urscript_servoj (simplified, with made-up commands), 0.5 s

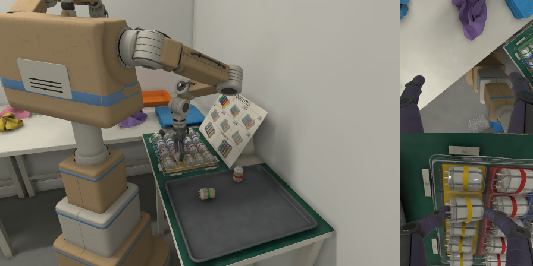R joints 63 50 -105 127 -70 -36 123, 205 -294 54, 0 0 -100, 77 64 0, 47, tips 0 -32 146, 0 32 147. L joints 125 24 -111 91 -84 32 -117, 413 229 373, 0 0 -100, 0 -100 0, 126, tips 0 75 146, 0 -74 147. Torso joints 609. Base. Camera -632 -662 634, 85 28 -45, 34 -94 5
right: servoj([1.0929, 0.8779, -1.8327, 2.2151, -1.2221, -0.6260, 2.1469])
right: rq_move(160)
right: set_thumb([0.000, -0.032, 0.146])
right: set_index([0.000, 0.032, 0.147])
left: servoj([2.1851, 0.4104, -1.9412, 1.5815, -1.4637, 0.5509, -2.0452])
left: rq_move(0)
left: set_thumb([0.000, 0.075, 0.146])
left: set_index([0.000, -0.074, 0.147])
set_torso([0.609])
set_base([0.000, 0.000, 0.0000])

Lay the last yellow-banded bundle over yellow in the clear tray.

right: servoj([1.0525, 0.8750, -1.8342, 2.1626, -1.1687, -0.6450, 2.0807])
right: rq_move(190)
right: set_thumb([0.000, -0.021, 0.144])
right: set_index([0.000, 0.016, 0.143])
set_base([0.000, 0.000, -0.0004])
